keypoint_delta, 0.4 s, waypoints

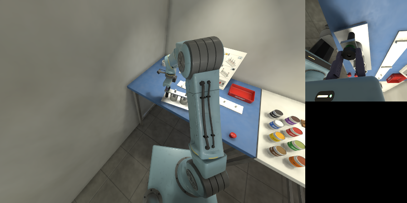R 119 518 545, 2 100 -1, 43 0 90, 31. Camera 638, 0 79 61, 100 0 0

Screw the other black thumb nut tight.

R502505498491501488507500514
